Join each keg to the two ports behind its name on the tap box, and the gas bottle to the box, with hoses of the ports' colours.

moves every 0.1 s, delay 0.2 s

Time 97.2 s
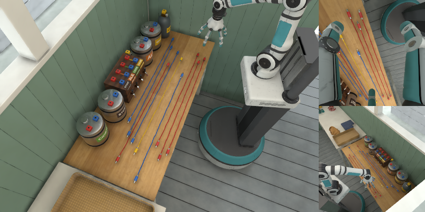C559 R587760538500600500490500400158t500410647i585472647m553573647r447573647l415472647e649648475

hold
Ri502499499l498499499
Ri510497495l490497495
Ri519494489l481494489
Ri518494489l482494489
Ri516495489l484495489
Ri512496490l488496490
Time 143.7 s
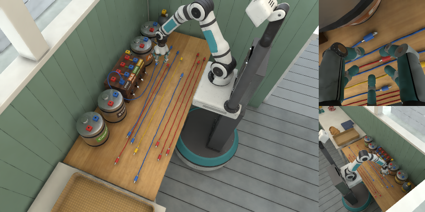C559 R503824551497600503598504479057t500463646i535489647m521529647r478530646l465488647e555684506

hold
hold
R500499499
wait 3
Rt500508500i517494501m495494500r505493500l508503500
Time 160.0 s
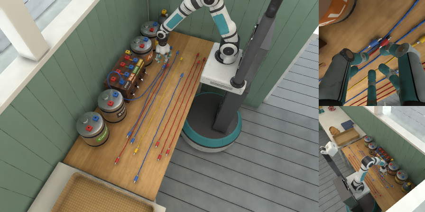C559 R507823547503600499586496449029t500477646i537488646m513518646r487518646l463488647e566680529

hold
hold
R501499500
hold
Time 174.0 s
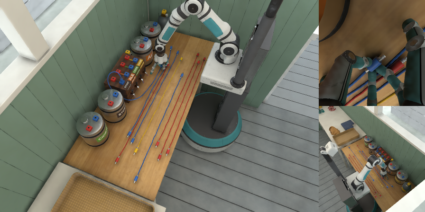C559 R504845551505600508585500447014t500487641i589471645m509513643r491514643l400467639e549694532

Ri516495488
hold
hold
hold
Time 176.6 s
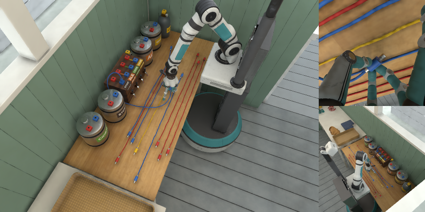C559 R519842490501600500598499479014t500487641i611464630m509513643r491514643l405469643e557686500

hold
hold
hold
Rt500513491m492488492r508488492
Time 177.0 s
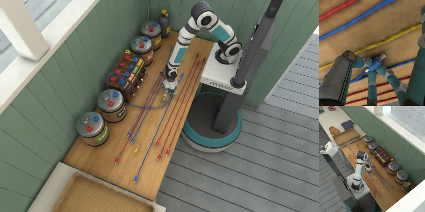C559 R519845489501600500598499479014t500487641i611464630m509513643r491514643l405469643e555688500

Rt500499500m500499500r500499500
Rm500501500r500501500
Rm500501500r500501500
Rt500501499m500501499r500501499
Rt500500499m501500499
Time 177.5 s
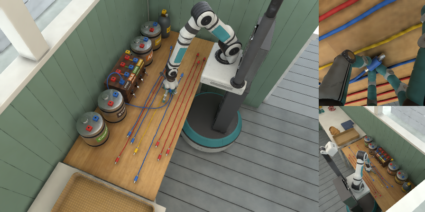C559 R519845489501600500598499479018t500485642i611464630m510514644r490515644l405469643e556688500

Rt500495500m503504499r497504499l499500499
Rt500486503i501500500m508510502r493509502l491497494
Rt500480504m511514502r490512502l487496490
Rt500481504m511513503r490513503l486496490
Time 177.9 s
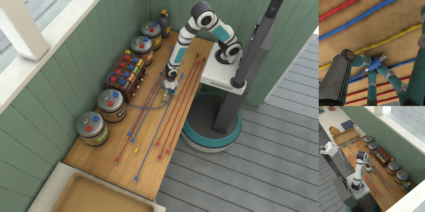C559 R519845489501600500598499479023t500482642i611464630m511517643r488517643l405469643e556688500

Rt500485502m509512502r489514502l490497492
Rt500487501m508510501r487516501l494498495
Rt500487500i501499500m507510500r486518500l497499497
Rt500488500m507510500r485519499
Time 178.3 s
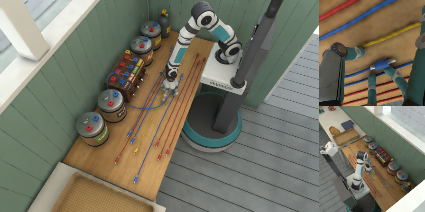C559 R519845489501600500598499479061t500461646i612464629m523532646r478531646l389464631e556688500

Rt500488500m507510500r486518498l498499498
Rt500489500m507510500r494508500l497499497
Rm506508500r500500501
Rl499500499
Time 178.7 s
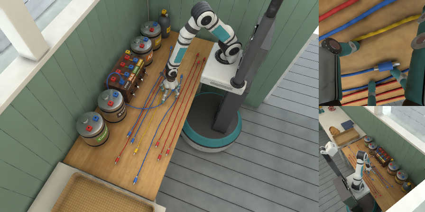C559 R519845489501600500598499479094t500448646i613463629m530541646r464549645l389464631e556688500

Rr503496501l499499499
Rm501500500l498499498
Rm500499500l498499498
Rl499500499
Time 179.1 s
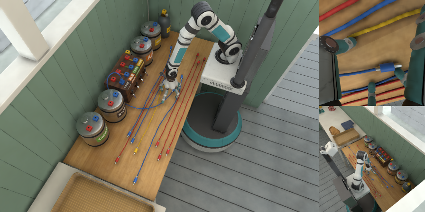C559 R519845489501600500598499479105t500440646i612463630m535549646r464550646l389464631e556688500

Rm499500500
hold
hold
R501490501
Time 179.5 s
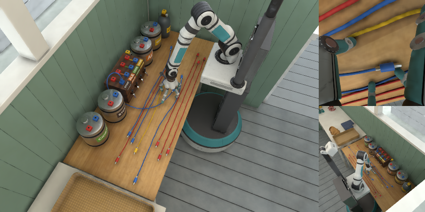C559 R519845489501600500598499479104t500440646i612463630m535549646r465548646l387463629e556688500

R501478501
R501463500
R502453500500503500500
R506452502501515498500
